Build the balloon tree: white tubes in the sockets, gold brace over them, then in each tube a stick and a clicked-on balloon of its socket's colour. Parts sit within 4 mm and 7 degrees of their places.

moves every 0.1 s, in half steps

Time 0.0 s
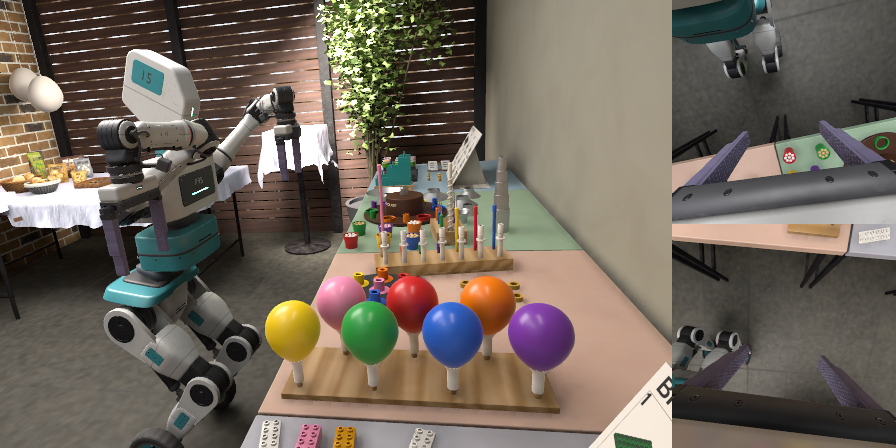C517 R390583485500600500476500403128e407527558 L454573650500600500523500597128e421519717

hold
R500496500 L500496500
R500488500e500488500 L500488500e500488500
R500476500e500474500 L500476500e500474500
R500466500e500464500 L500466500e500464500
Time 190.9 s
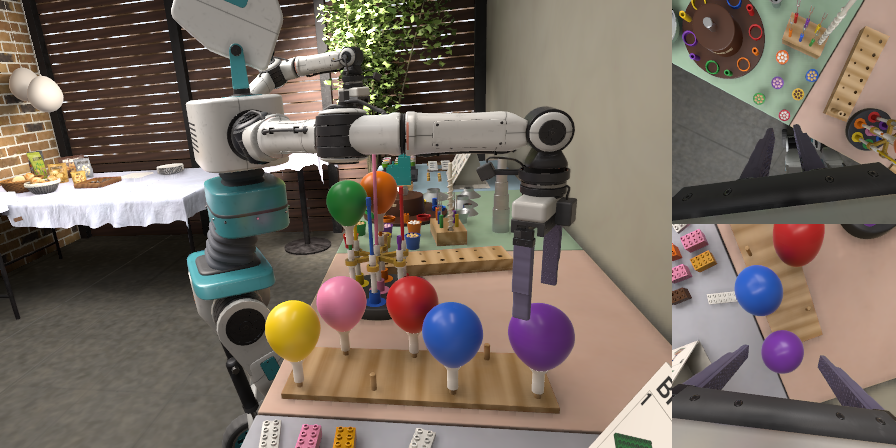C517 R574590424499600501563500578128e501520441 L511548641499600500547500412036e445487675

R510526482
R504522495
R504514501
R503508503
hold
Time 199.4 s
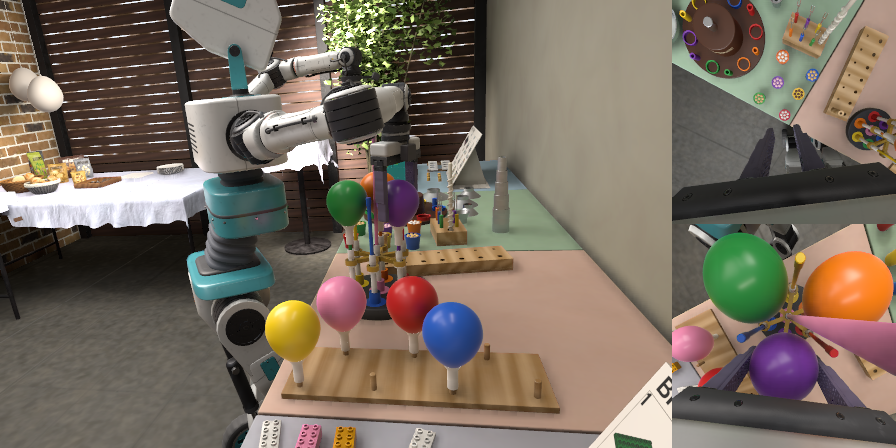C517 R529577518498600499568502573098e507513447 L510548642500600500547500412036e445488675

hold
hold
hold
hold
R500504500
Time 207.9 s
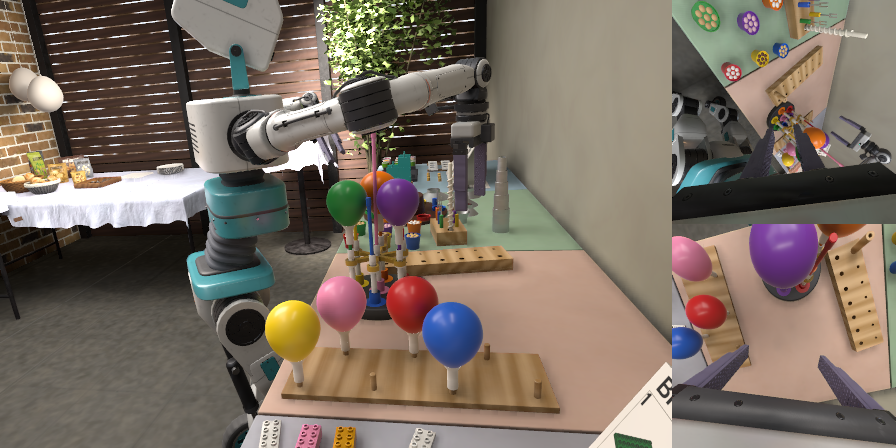C517 R568568503500600500552501586128e513510453 L495557637532564430579441482036e399519693

L500500500
B500500499
B497500491
B492500477
B486500461
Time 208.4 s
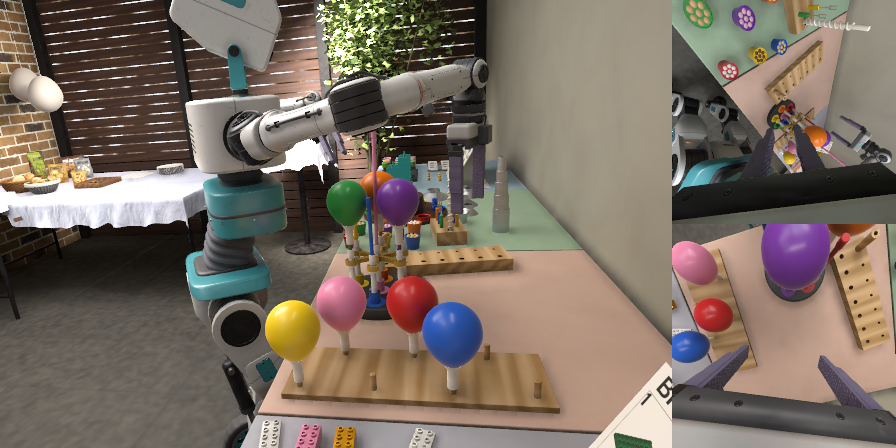C517 R566568498499600499554501584128e508510450 L496558634529564429579442480036e402519693

R497498495 B481501448
L501498498 B477502438
L501500498 B475502432
R498500499 B475501430
B477501434
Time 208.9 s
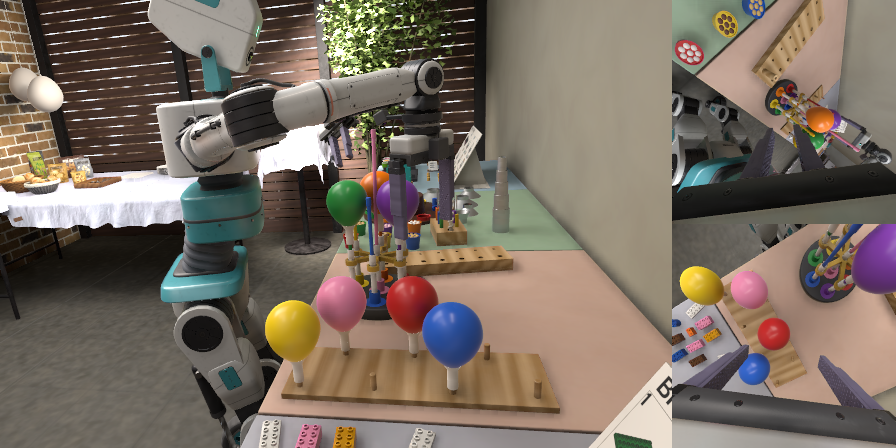C517 R536568462500600500572500569128e470510429 L500557611512564424572442462036e423519690

B479501441
B483501452
B488501467
R503500503 L501500503 B494500483
hold
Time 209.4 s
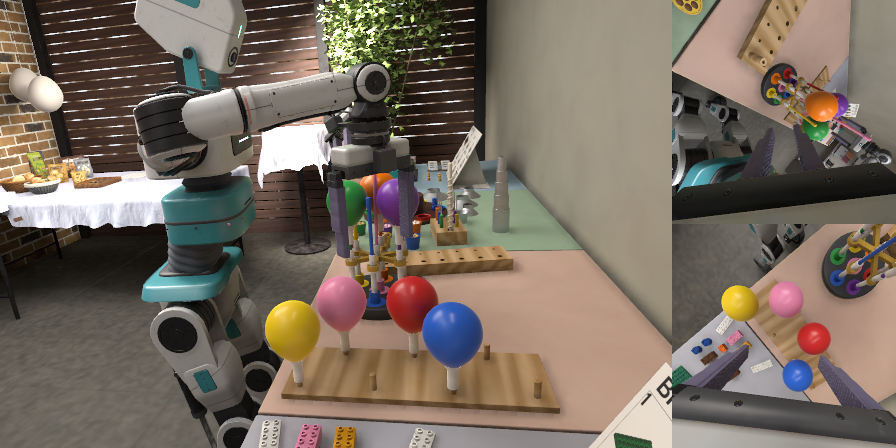C517 R512568443500600500582500557128e441510421 L500557596500564423565442451036e436519686

R503500503 L501500503
L499500502
R500500500
hold
hold
R503502499
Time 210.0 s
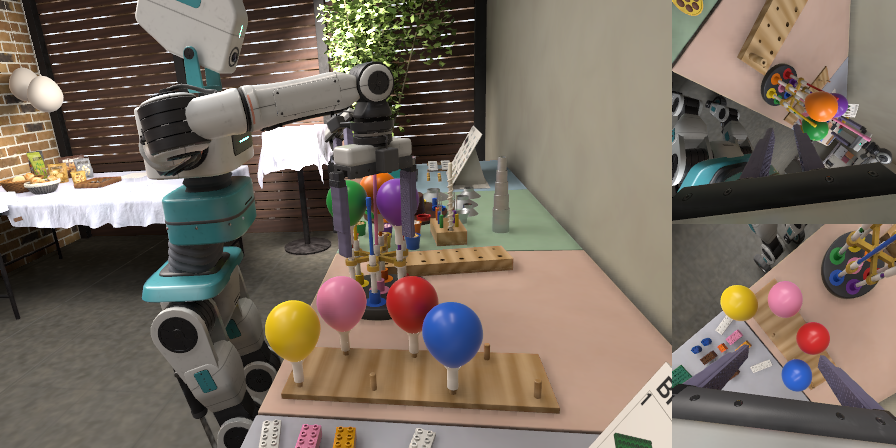C517 R513568444499600500582501557128e442510421 L500557596500564423565442451036e436519686

R513510494
R526520485
R546534475
R562546466
R571552463
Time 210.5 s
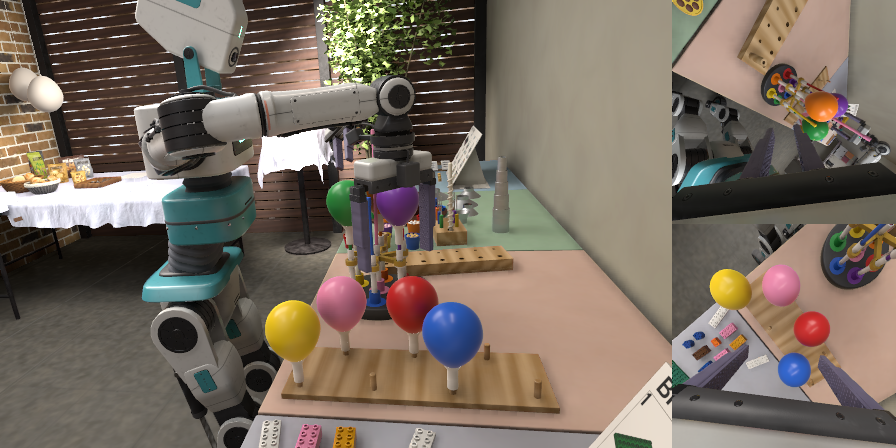C517 R522575439499600500582501557128e449511424 L500557596500564423565442451036e436519686

R572554461
R570556462
R565554465
R551548473
R535540482
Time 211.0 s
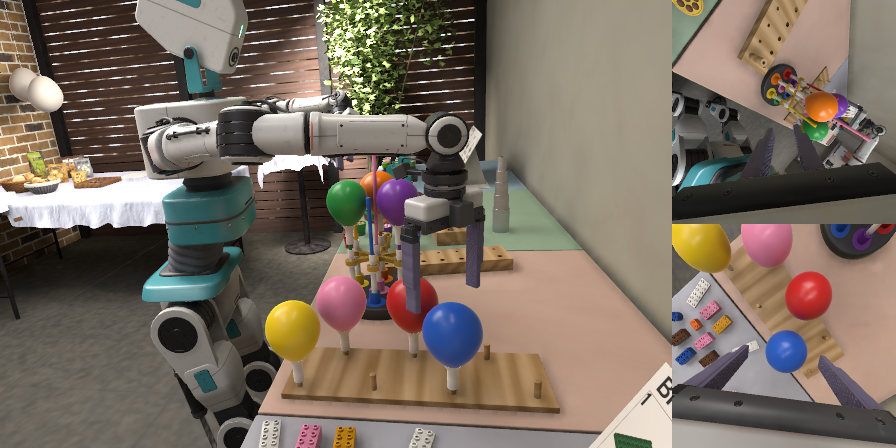C517 R539589429499600500582501557128e465517435 L500557596500564423565442451036e436519686

R518530491
R506522496
R501516498
R500510500
hold
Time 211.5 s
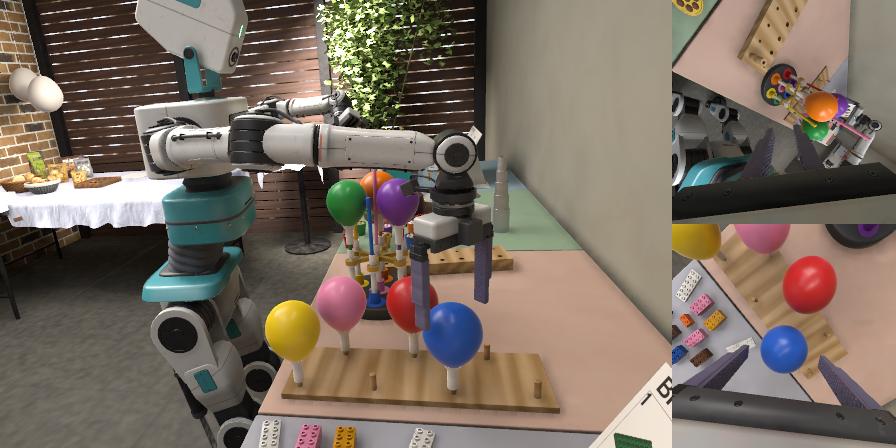C517 R542595428499600500582501557128e468520437 L500557596500564423565442451036e436519686

hold
hold
R500512500
R500526500
R497540501
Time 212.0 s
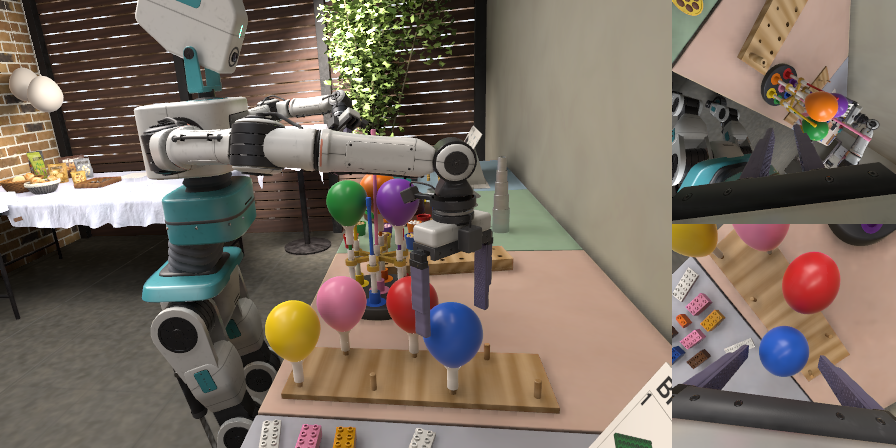C517 R541599428499600500582501557128e468521437 L500557596500564423565442451036e436519686

R497546501
R499550502
R499548502
R499544502
R499536502501500498460
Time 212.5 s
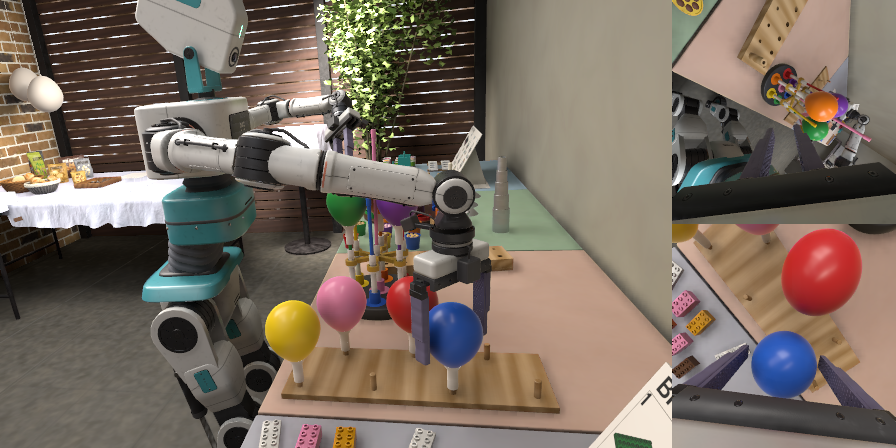C517 R541612429499600500582500557128e469527438 L500557596500564423565442451036e436519686

R499522502501500498460
R500510500498500499460
hold
hold
hold
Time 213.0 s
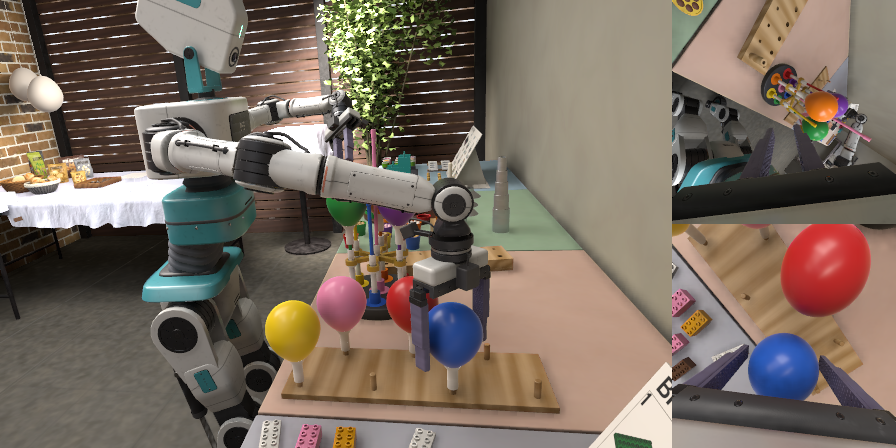C517 R541614429500600499582500557128e469528438 L500557596500564423565442451036e436519686

hold
R500500500502500501460
R500500500500500500460
R500500500500500500490
R500500500500500500490
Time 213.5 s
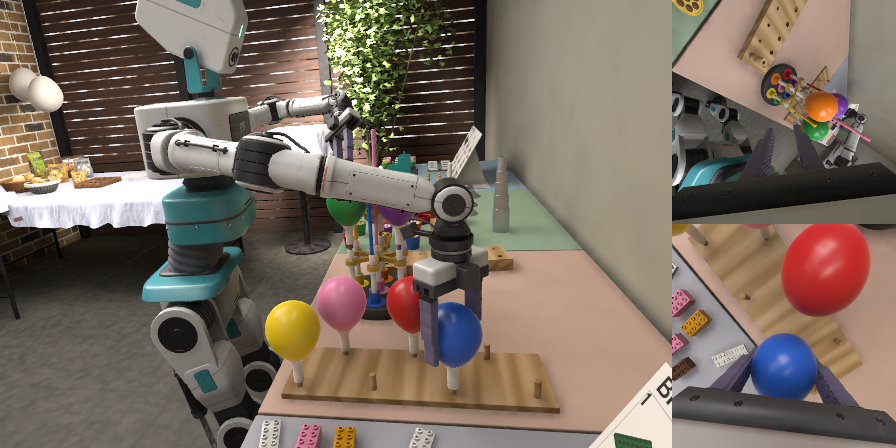C517 R541614429500600500582500557088e469528438 L500557596500564423565442451036e436519686

R500500500500500500490
R500500500500500500490
R500498500500500500490
R500490500500500500490
R500480500500500500490
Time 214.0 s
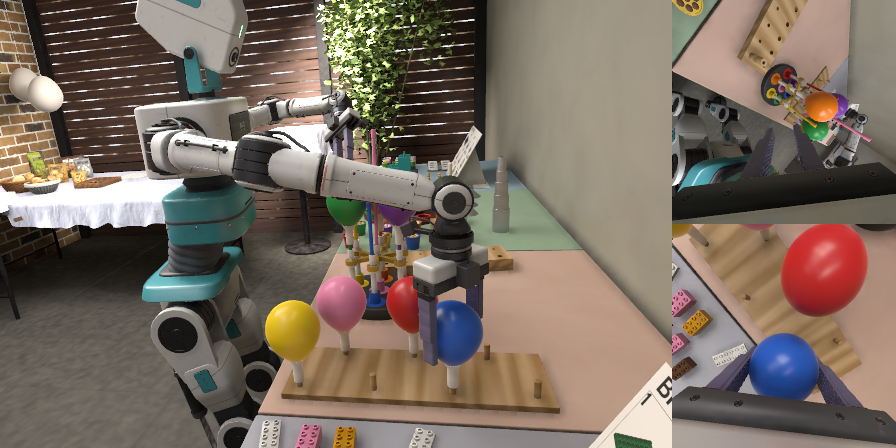C517 R541612429500600500582500557094e469528438 L500557596500564423565442451036e436519686

R498468499500500500490
R499458502
R498438506
R496422511e490454492
R492410523e486448491
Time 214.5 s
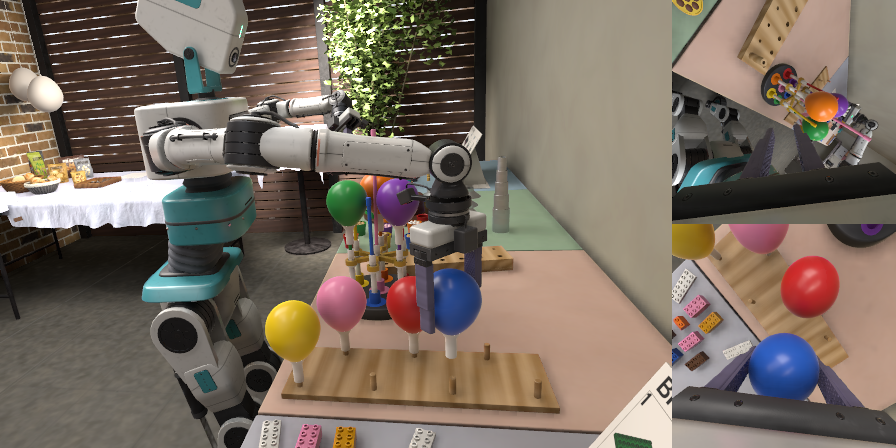C517 R541596431500600499582500557095e466520436 L500557596500564423565442451036e436519686

R487406538502502501500
R483410551
R479416563
R477422570499502502500
R475430576
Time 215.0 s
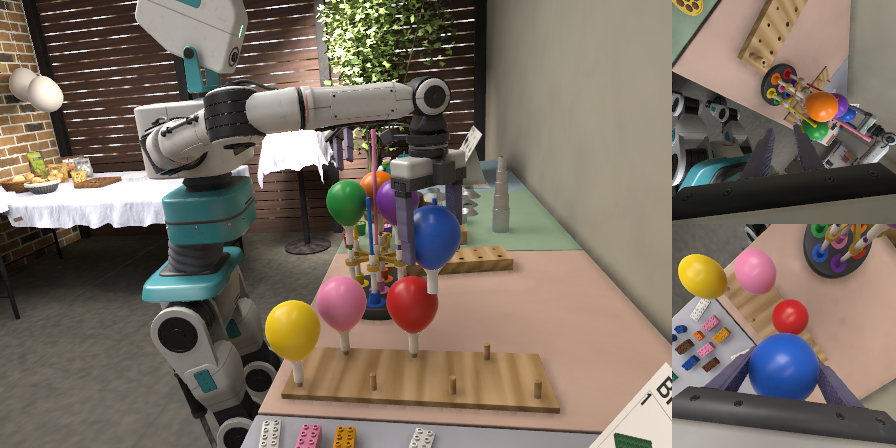C517 R536575444501600499583500556095e461509433 L500557596500564423565442451036e436519686

R473436582
R474440584
R473444586502502501500
R470448589
R470452591
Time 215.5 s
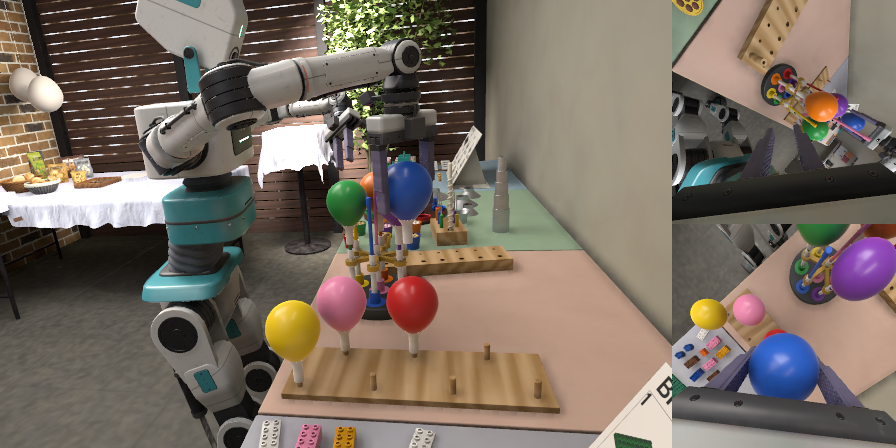C517 R528558470501600499584500555095e461501435 L500557596500564423565442451036e436519686

R472454592e512466527
R471456594501502503500
R469458593
R468460595
R468462595
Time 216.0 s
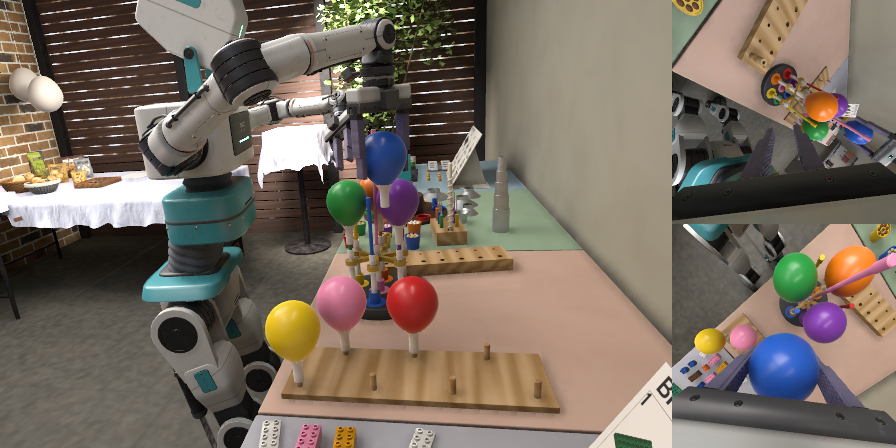C517 R519546495500600499584500554095e465493444 L500557596500564423565442451036e436519686

R470468591500502500500
R472472583
R478484565
R486498542
R495510522
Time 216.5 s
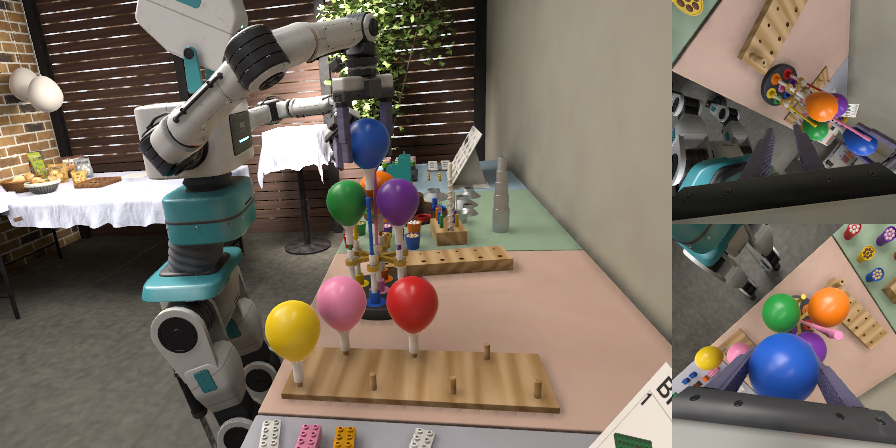C517 R514542513500600499585500553095e469487454 L500557596500564423565442451036e436519686

R498516506
R500514500
R501510498
hold
hold
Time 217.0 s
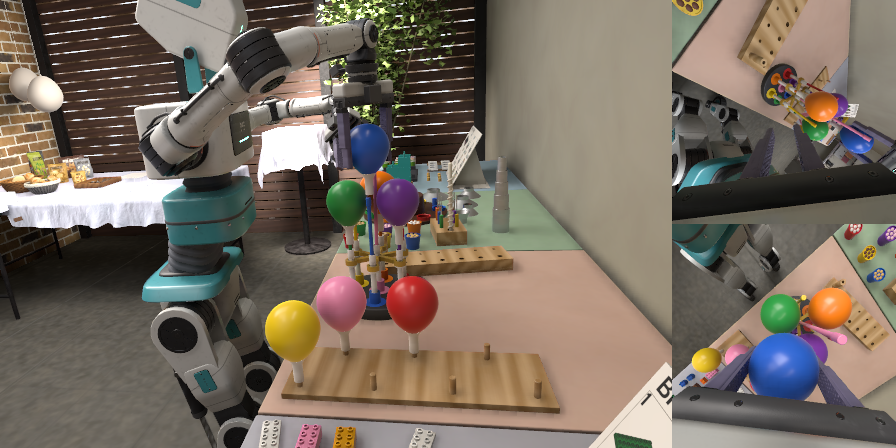C517 R514544513500600499585500553095e469489453 L500557596500564423565442451036e436519686

R500500500
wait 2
R497502501e494494498
R493504502503500499500
R495512503
R500520500
R500520500
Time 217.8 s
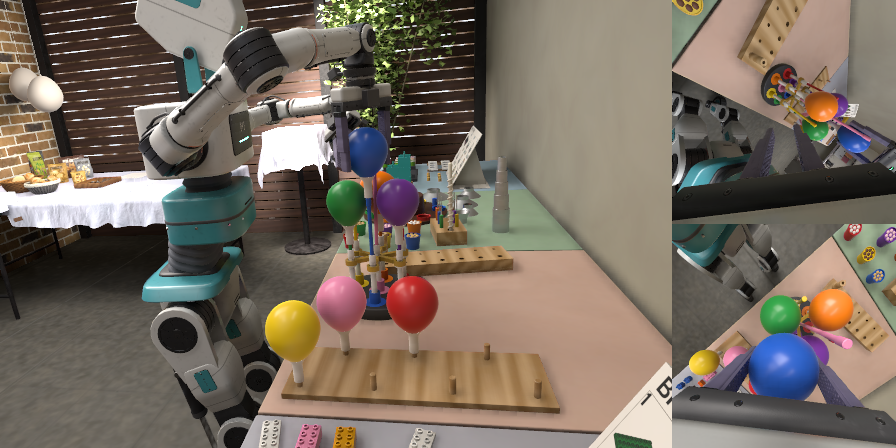C517 R513547513501600501585499553095e469489452 L500557596500564423565442451036e436519686

R500514500
hold
R502502501
hold
R500500500
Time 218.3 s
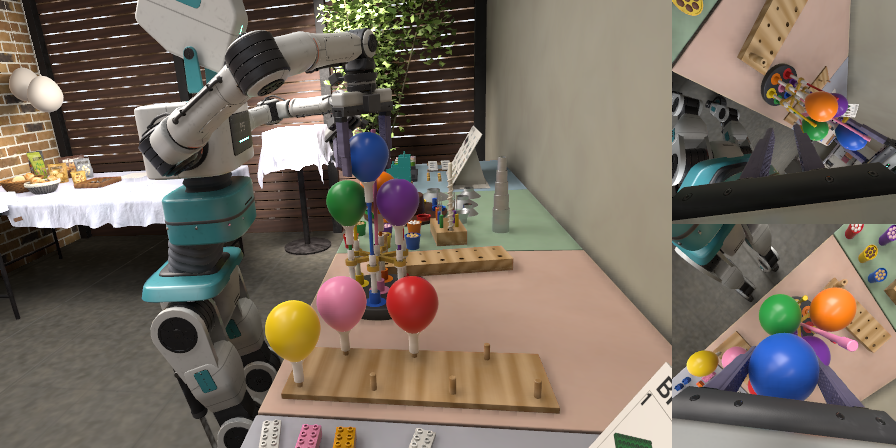C517 R513549513500600501585499553095e469490452 L500557596500564423565442451036e436519686

hold
R500508500
R500518500
R501522498499500502500
R501522496499500504500
R499528496
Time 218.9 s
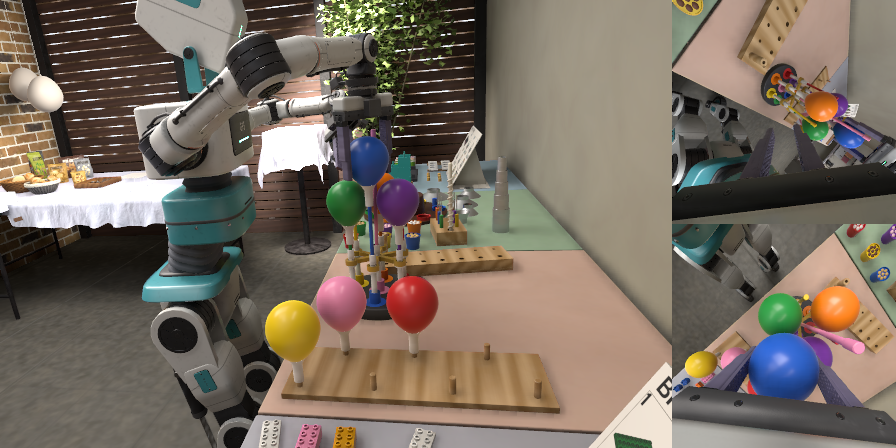C517 R513551513500600500585500553095e470491452 L500557596500564423565442451036e436519686

R499536496499500504500
R500544494498500506500
R501550492
hold
R498550493496500505500
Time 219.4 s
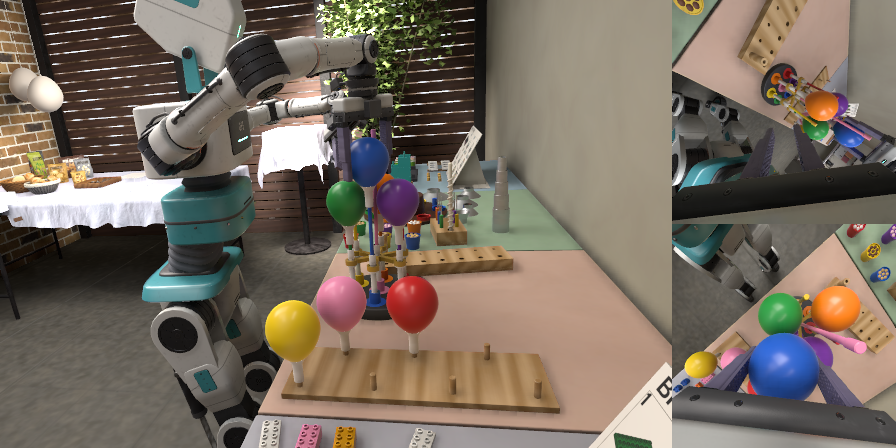C517 R513552513500600501585500553095e470491452 L500557596500564423565441451036e436519686

hold
hold
R500538494
R501524496499500504500
R501512498500500500500
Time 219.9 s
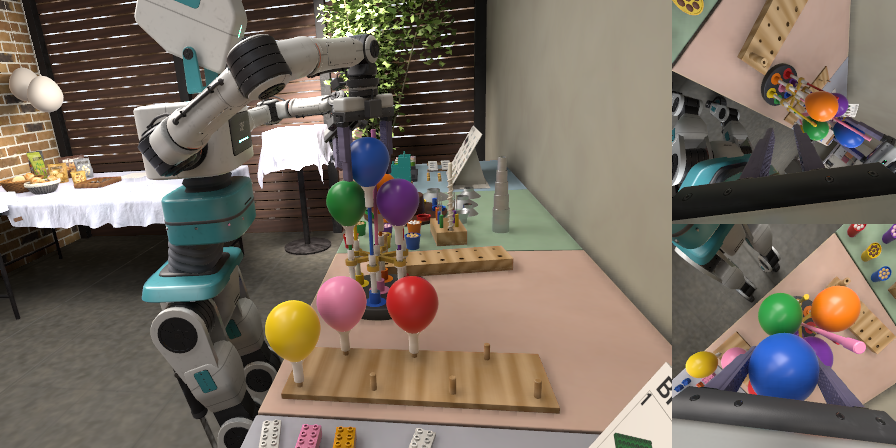C517 R513552513499600500585500553095e470491452 L500558596500564423565442451036e436519686

R500498500
R499490502501500498500
R499484502
R500486500
R500492500
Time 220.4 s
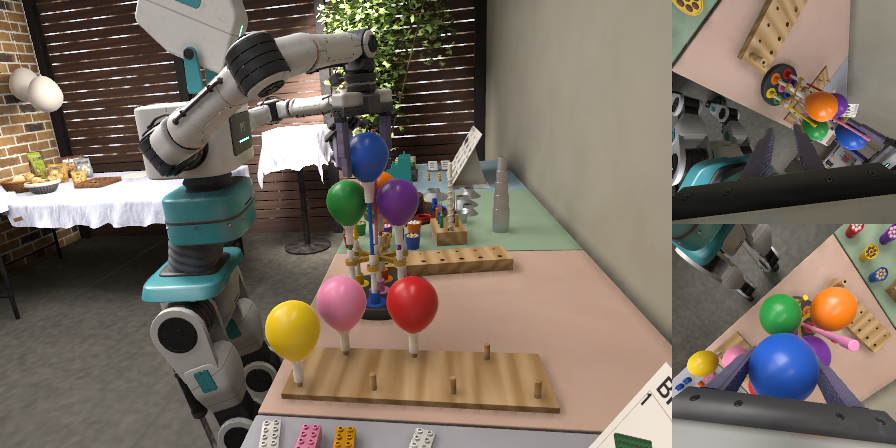C517 R513549513500600500585500553095e469490452 L500557596500564423565442451036e436519686

hold
hold
hold
R501504496503500499509
R501510490504500499500
R500514487506500500500
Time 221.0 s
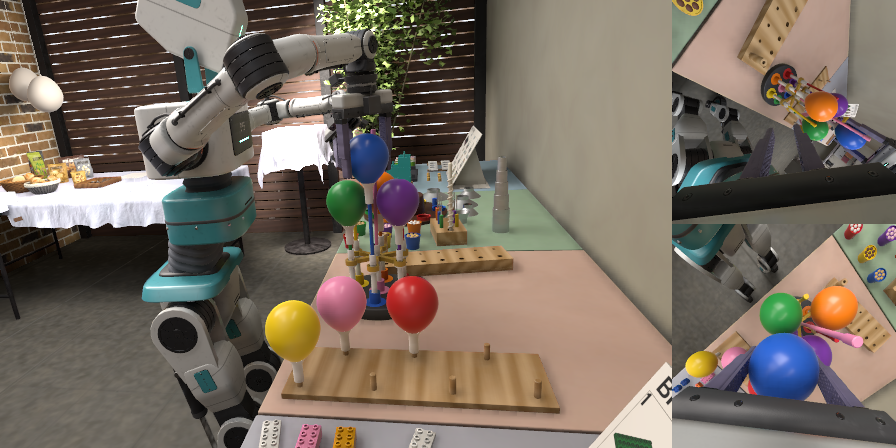C517 R513550512500600503585498553095e469491450 L500557596500564423565442451036e436519686

R500512487506500500500
R500508494504500499509
R501504498500500500509
R500502500500500500509
R500500500500500500509
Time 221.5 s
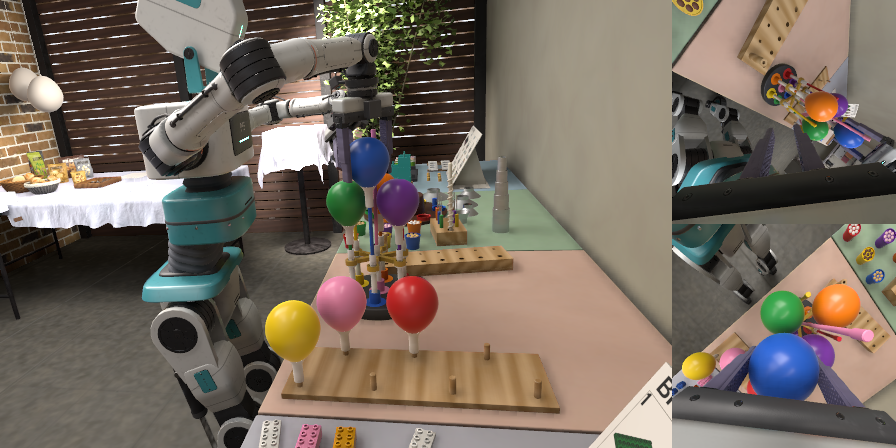C517 R513551511500600505585497553096e468493448 L500557596500564423565442451036e436519686

R500500500500500500509
R500500500500500500509
hold
R500500500500500500509
hold
R499500504498500499500
R497500509494500498500
R496500511494500498500
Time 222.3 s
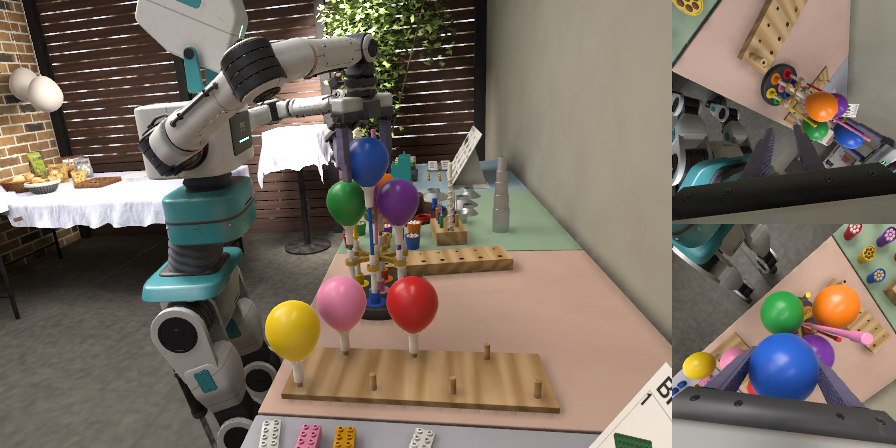C517 R513551511501600504585497553096e468492449 L500557596500564423565442451036e436519686

R494500511494500498500
R494500511494500498500
R496500511494500498500
R496500511494500498500
R497500509494500498500
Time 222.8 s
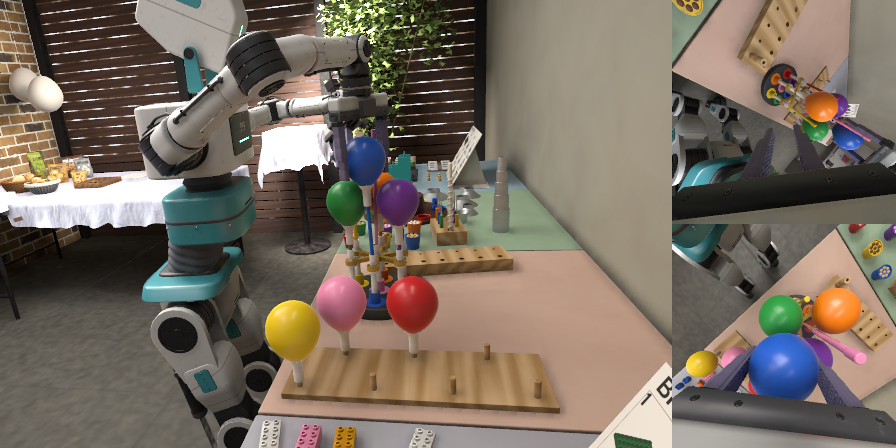C517 R512551514503600498585499553096e470490453 L500557596500564423565442451036e436519686

R498500506496500499509
hold
hold
hold
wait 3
R503500497501500503500
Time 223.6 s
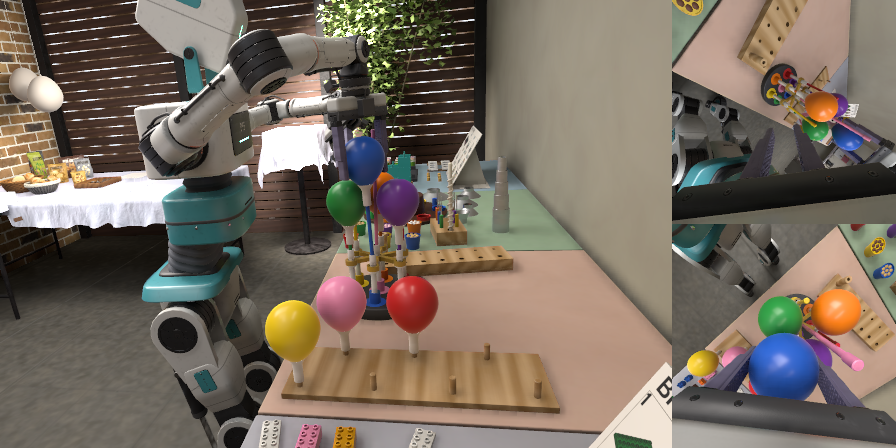C517 R511551515503600496585499553096e470489454 L500557596500564423565442451036e436519686

R507500492505500504500
R509500491504500506500
R509500492504500506500
hold
hold
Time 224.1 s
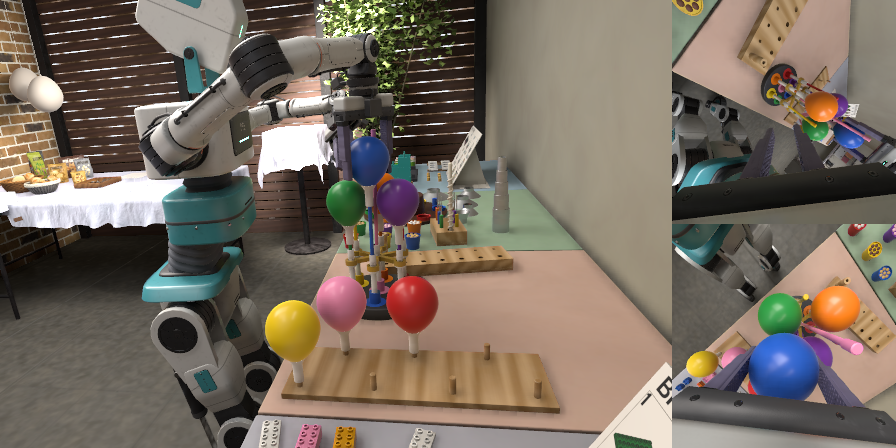C517 R513551513499600499585501553096e470491453 L500557596500564423565442451036e436519686

R500500500
hold
hold
R500500500500500500532
hold
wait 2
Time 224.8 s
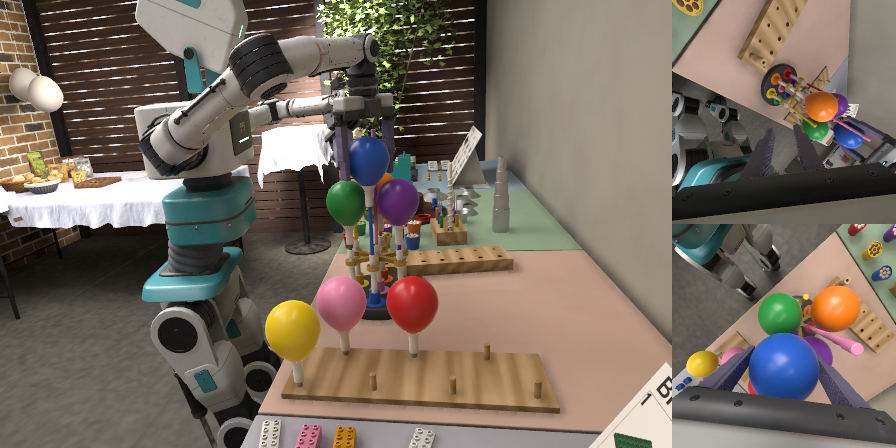C517 R513551513500600499585501553117e470491453 L500557596500564423565442451036e436519686

hold
hold
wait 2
R512500483500502500500
R525502462500504500500
R543508441500506500500
